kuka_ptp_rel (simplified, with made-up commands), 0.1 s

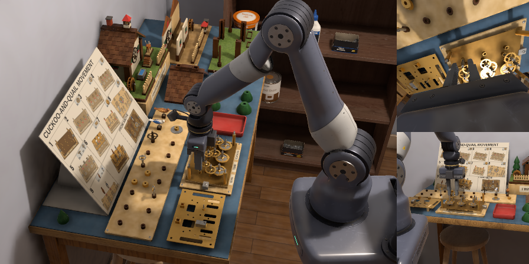R joints 26 36 101 0 43 -12, 414 -176 69, -1 0 -100, -24 -97 0, 25. Torso joints 532. Camera 461 956 1160, -3 -76 -65, -100 3 0

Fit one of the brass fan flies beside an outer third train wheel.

GRIP(36.9)
